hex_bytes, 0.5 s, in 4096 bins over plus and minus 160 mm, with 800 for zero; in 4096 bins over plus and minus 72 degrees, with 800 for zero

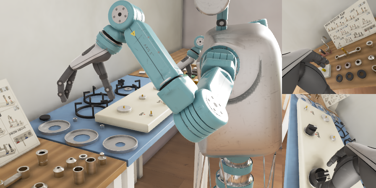R 205 527 1695, 0 100 0, -96 0 -29, 28, tips 15 17 125, 15 77 126, 7 44 74. L -139 286 823, 0 100 0, 100 0 -1, 96, tips 15 12 123, 21 -106 124, 4 -106 125. Base. Camera 628, -1 33 95, 100 2 0

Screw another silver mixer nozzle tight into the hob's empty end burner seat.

80881094B800800800B648008008008007F27FC800800800800800800800800800000800800800800800800800800800800800800
